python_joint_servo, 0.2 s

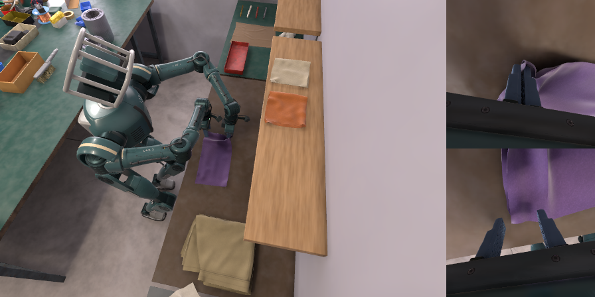R joints 86 -18 -98 71 83 -85 90, 379 170 813, 9 -5 -99, 0 -100 5, 49. L joints 94 35 -108 87 99 -74 -127, 500 162 814, -5 -6 -100, 4 -100 6, 2. Torso joints 313. Base. Camera 598 -609 1929, -9 52 -85, 99 17 0
right.servo_j([1.493, -0.310, -1.718, 1.243, 1.453, -1.482, 1.564])
right.gripper.move(0.049)
left.servo_j([1.641, 0.604, -1.885, 1.526, 1.722, -1.284, -2.218])
left.gripper.move(0.002)
torso.move(0.313)
base.move(0.000, 0.000, 0.000)

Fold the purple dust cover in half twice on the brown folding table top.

right.servo_j([1.490, -0.313, -1.714, 1.235, 1.452, -1.477, 1.567])
left.gripper.move(0.000)
